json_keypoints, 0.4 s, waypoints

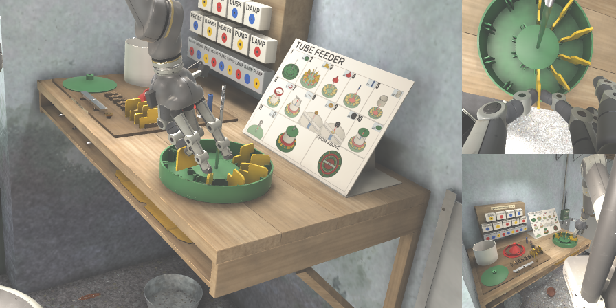R 629 -75 949, 23 14 -96, 72 -70 7, 0, tips 0 -13 175, 30 98 176, 0 10 178, -30 98 175. Camera 703 -1223 1433, 2 92 -40, 100 2 10
{"arm": {"points": [601.3, -92.4, 1064.6, 621.8, -68.4, 948.4, 636.1, -82.3, 949.7], "thumb": [0.0, -12.6, 175.3], "index": [30.3, 97.7, 175.7], "middle": [0.0, 10.1, 177.6], "ring": [-30.3, 98.4, 175.3]}}

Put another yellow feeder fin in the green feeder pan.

{"arm": {"points": [600.3, -93.1, 1054.3, 621.8, -68.2, 938.4, 636.1, -82.1, 939.8], "thumb": [0.0, -2.4, 171.3], "index": [30.3, 97.7, 175.8], "middle": [0.0, -6.9, 169.7]}}
